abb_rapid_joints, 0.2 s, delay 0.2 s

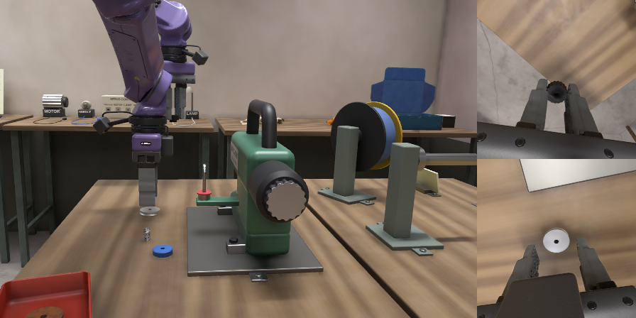R joints 98 -9 51 66 -43 -69 105, 502 72 39, -1 0 -100, -38 -93 1, 52. L joints 122 17 23 67 -12 -74 138, 623 258 176, 0 0 -100, -98 -21 0, 25. Torso joints 775. Base. Camera 273 -668 262, 49 85 -19, 87 -49 3
T_ROB_R: MoveAbsJ [98.0,-8.8,51.2,65.8,-43.5,-69.0,104.9], vmax, fine, tool0;
T_ROB_R: g_MoveTo 51.8;
T_ROB_L: MoveAbsJ [122.4,17.3,23.1,67.2,-12.1,-73.9,137.7], vmax, fine, tool0;
T_ROB_L: g_MoveTo 25.3;
Set_torso [774.7];
Set_base [0.0,0.0,0.0];

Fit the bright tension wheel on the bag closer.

T_ROB_R: MoveAbsJ [96.9,-9.2,50.5,64.8,-44.3,-67.9,104.3], vmax, fine, tool0;
T_ROB_L: g_MoveTo 0.0;
